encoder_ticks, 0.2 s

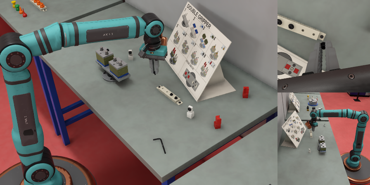R joints 14 1 98 0 81 -49, 647 -144 110, 0 0 -100, -58 82 0, 8. Base. Camera -164 -1333 1119, 41 67 -62, 82 -57 -8
2204,2055,3164,2045,2970,1492,8,0,0,2048

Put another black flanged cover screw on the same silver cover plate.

2150,2020,3169,2047,2999,1199,0,0,0,2048
